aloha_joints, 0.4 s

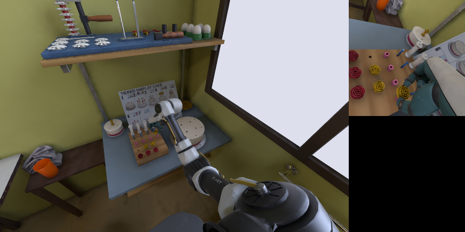R joints 33 11 89 34 -92 -34, 567 -233 135, -1 0 -100, 76 65 0, 12, tips 15 28 124, 15 66 125, 6 44 64, -10 41 57, -22 41 51. Torso joints 436. Base. Head -32 40. Camera 66 -49 699, 65 -40 -65, -53 -85 0
[0.570, 0.195, 1.547, 0.598, -1.600, -0.592, 0.13, 0.015, 0.028, 0.124, 0.015, 0.066, 0.125, 0.006, 0.044, 0.064, -0.010, 0.041, 0.057, -0.022, 0.041, 0.051, 0.436, 0.000, 0.000, 0.000, -0.558, 0.700]

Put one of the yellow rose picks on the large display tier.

[0.568, 0.442, 1.493, 0.732, -1.495, -0.456, 0.00, 0.016, 0.039, 0.121, 0.017, 0.053, 0.122, 0.006, 0.045, 0.063, -0.010, 0.043, 0.056, -0.021, 0.041, 0.051, 0.436, 0.000, 0.000, 0.000, -0.558, 0.701]
